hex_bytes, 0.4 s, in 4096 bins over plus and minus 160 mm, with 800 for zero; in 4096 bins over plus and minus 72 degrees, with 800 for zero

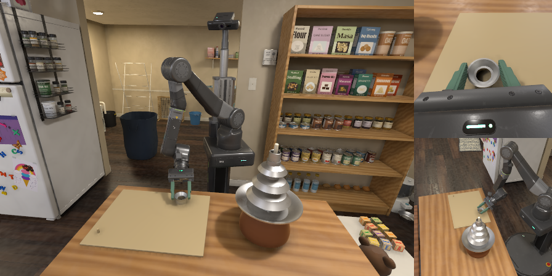R -94 526 702, 8 50 -86, -100 0 -9, 56. Base. Camera 565, 1 35 94, 100 -3 0

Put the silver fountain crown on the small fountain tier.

8E680378080180180494F800800800
